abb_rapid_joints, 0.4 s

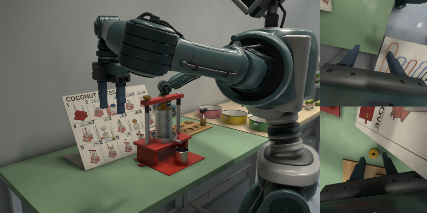R joints 86 46 -113 82 -89 64 -63, 506 -294 47, 0 0 -100, 99 17 0, 42. L joints 115 66 -101 113 -76 97 -64, 400 300 302, 0 0 -100, -94 35 0, 70. Torso joints 437. Base. Camera -38 929 485, 41 -88 -24, -91 -42 0
T_ROB_R: MoveAbsJ [86.0,45.7,-113.3,82.0,-89.2,63.6,-62.9], vmax, fine, tool0;
T_ROB_R: g_MoveTo 42.3;
T_ROB_L: MoveAbsJ [115.1,65.9,-101.2,113.1,-76.1,96.7,-63.7], vmax, fine, tool0;
T_ROB_L: g_MoveTo 69.6;
Set_torso [436.6];
Set_base [0.0,0.0,0.0];

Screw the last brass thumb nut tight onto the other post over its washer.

T_ROB_R: MoveAbsJ [83.1,44.2,-113.5,79.4,-89.9,61.3,-63.2], vmax, fine, tool0;
Set_base [-0.1,0.1,0.0];
